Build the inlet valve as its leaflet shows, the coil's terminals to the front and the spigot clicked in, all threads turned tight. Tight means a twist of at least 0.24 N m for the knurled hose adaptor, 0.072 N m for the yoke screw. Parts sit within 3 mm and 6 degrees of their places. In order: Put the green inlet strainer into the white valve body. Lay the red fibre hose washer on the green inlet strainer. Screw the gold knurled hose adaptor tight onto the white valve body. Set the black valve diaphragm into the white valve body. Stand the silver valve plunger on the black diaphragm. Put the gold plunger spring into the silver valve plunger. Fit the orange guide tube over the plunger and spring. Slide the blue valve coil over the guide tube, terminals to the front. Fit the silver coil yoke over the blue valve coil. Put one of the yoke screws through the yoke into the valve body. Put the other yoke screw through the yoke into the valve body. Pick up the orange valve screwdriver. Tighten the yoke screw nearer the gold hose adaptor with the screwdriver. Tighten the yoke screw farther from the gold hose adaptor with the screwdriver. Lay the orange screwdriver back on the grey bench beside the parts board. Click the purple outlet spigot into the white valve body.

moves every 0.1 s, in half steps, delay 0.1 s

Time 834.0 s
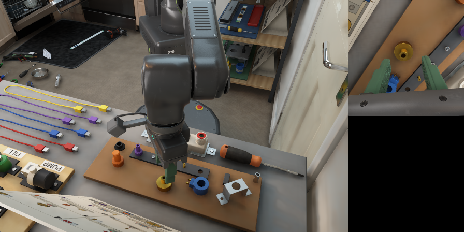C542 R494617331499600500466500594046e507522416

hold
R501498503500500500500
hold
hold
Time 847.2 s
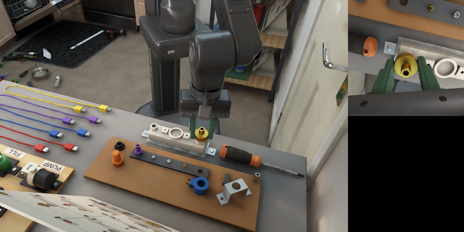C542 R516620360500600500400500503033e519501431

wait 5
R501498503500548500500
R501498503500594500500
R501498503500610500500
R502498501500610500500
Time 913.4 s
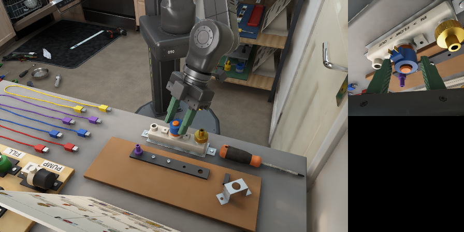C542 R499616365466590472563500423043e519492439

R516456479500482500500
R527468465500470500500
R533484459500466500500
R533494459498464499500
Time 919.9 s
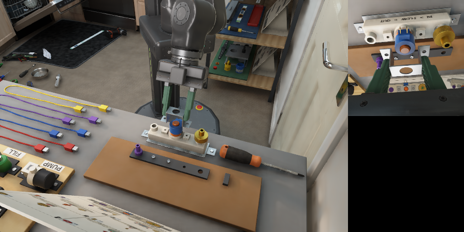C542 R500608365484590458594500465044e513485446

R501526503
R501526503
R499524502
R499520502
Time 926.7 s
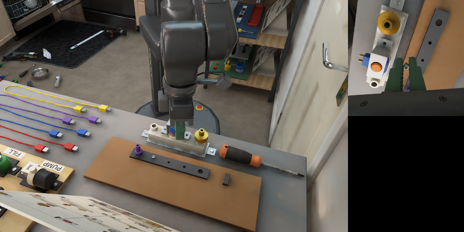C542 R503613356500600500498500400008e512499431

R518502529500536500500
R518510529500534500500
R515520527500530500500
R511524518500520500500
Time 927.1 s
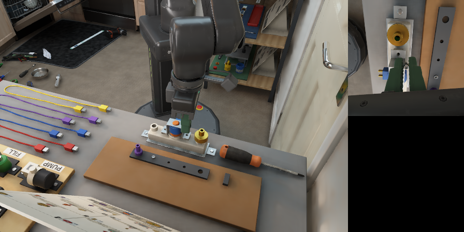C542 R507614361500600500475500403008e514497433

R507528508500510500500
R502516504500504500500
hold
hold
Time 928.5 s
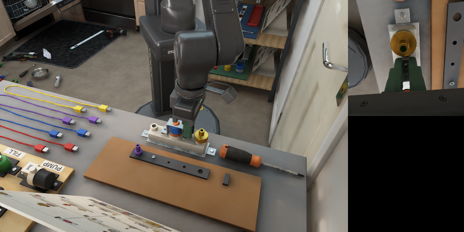C542 R508621363500600500465500406008e515500431

hold
R500500500500500500510
hold
hold
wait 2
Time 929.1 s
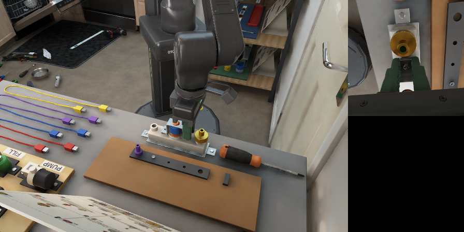C542 R508621363500600500465500406018e515500431

hold
hold
R501498503
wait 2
R504484500
R507464499498500499503
R504446498
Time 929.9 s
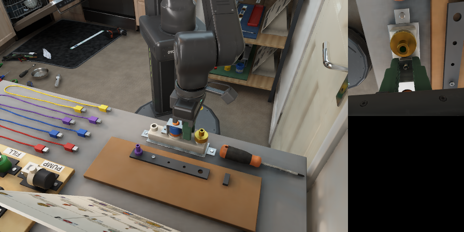C542 R509619363500600500465500406018e515498433

R490438494500500500500
R459454479
R431478463
R417496455
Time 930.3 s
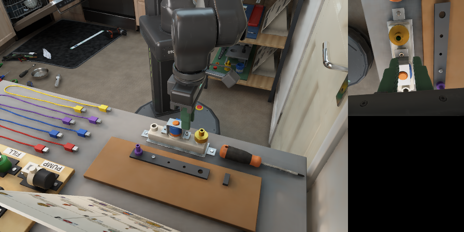C542 R503609359500600500465500406021e511496433

R417500455
R434514467
R455530479
R476542489
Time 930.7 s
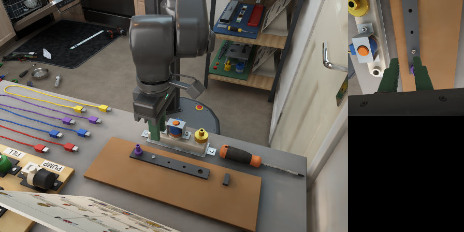C542 R487611351501600500465500406021e503504427

R490548497
R500542500
R502532501
R501516503
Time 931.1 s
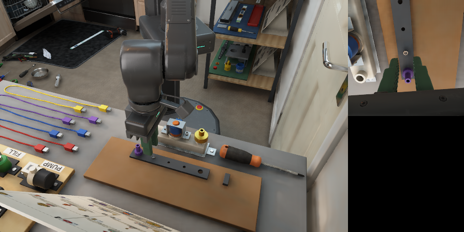C542 R485621349500600500465500406021e502509423

R501504503
hold
hold
R502508504
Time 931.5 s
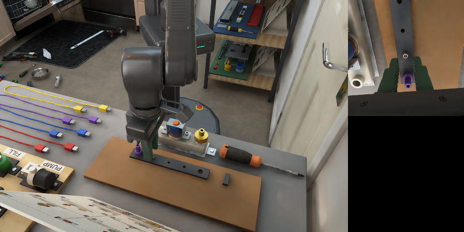C542 R485622350500600500465500406021e502509423

R502518504
R501520503
R502516501
R502510501
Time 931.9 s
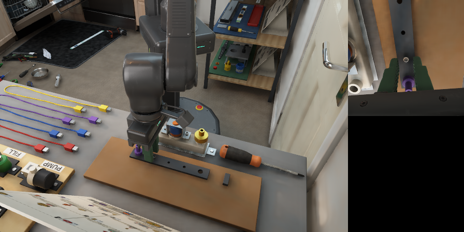C542 R485626350500600500465500406021e502511422

R501502503
hold
R501496503500500500485
hold
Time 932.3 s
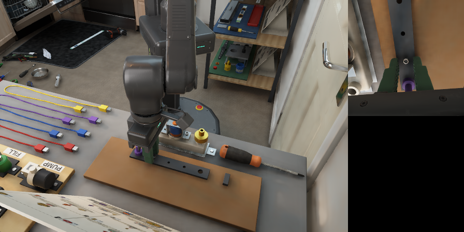C542 R485627350500600500465500406021e502512422

hold
hold
hold
hold
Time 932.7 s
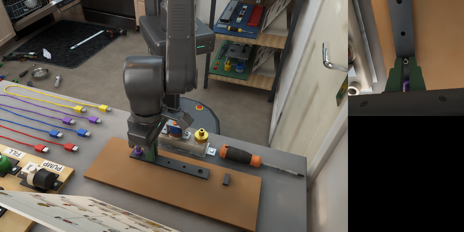C542 R485627350500600500465500406008e502512422

hold
hold
R501482503
R501460503
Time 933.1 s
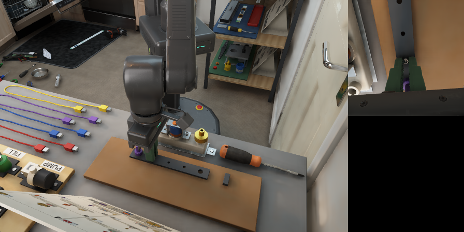C542 R485626350500600500465500406008e502511422

R501440503
R501430505
R509432521
R515442543
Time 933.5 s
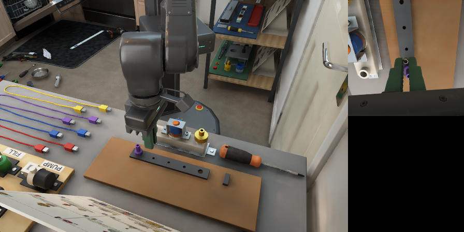C542 R486612351500600500465500406008e503503428

R523464568
R528488580
R523508568
R516518548
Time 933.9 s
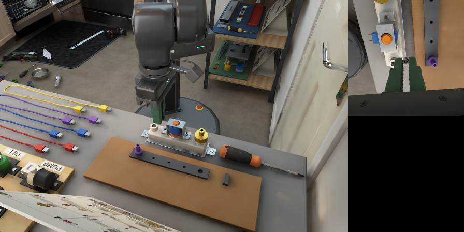C542 R491608365500600500465500406008e505494436

R508524526
R505522512
R501514505
hold
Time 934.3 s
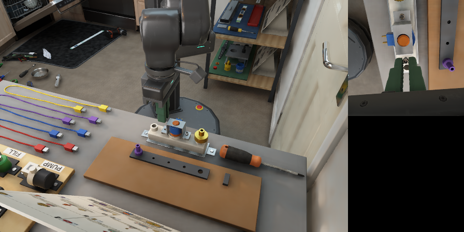C542 R492613369500600500465500406008e506492437

hold
hold
R499500502
R499502502
R499512502
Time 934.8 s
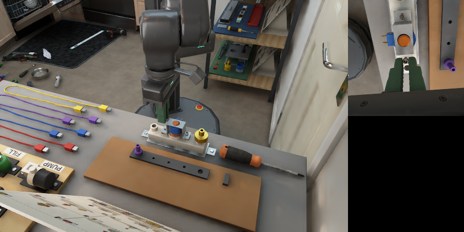C542 R492614369500600500465500406008e506493437

R502520501
R502524501
R501522503
R501520503
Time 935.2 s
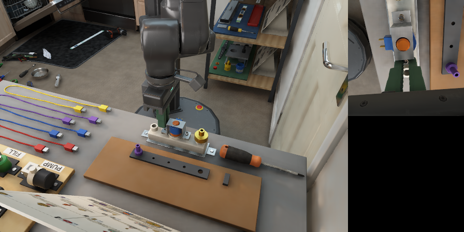C542 R492619369500600500465500406008e506495434

R501514503
R501506503
hold
hold
R501500503500500500510
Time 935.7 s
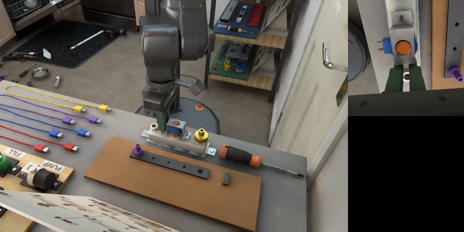C542 R492621369500600500465500406008e506496433

hold
hold
hold
hold
hold
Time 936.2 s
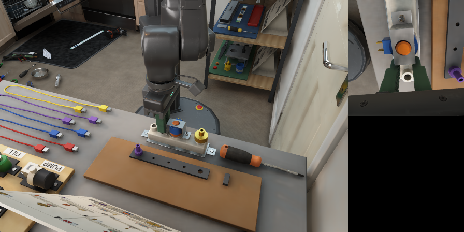C542 R492621369500600500465500406018e506496433

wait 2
R496482502
R496464502500500500534
R514454496498500496500
R542456487494500490500
R574470475494500483500
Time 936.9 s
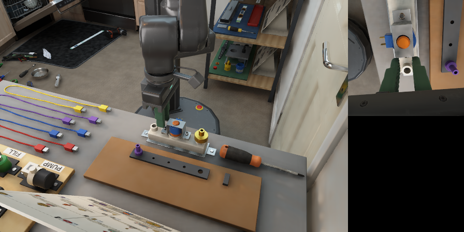C542 R493614369502600499465500406018e506492437

R607486462490500473500
R608498465491500472500
R603498464491500472500
R603496464489500471500
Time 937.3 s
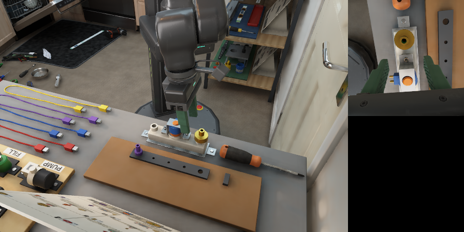C542 R514611361520598493465500406052e512494436

R600498465488502472500
R585510472492502477500
R565522479494500483500
R536530489495500488500
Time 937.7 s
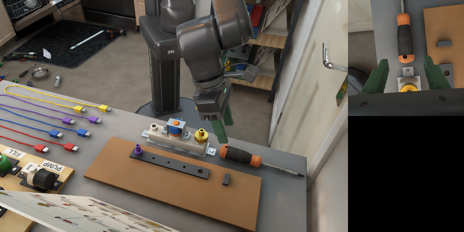C542 R534613354536592486464500407052e516498432

R514530496
R503518499
R501506503
hold
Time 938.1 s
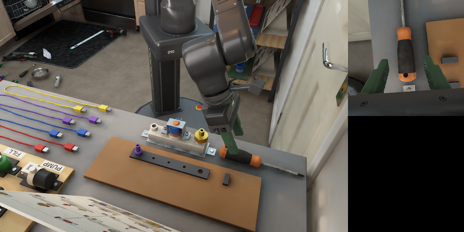C542 R537618352540591485464500407052e517501430

hold
R499514502
R498528503
R498536503
